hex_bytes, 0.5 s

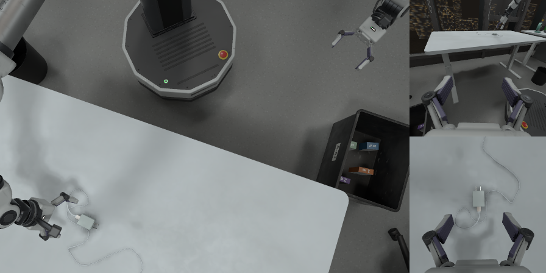R -390 1028 -111, 38 91 -18, -43 0 -90, 96. L 454 1030 379, -68 19 -71, -72 -1 69, 96. Camera 1108, 1 99 12, 100 -1 0

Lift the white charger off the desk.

827813891800800800555800800800800800800000
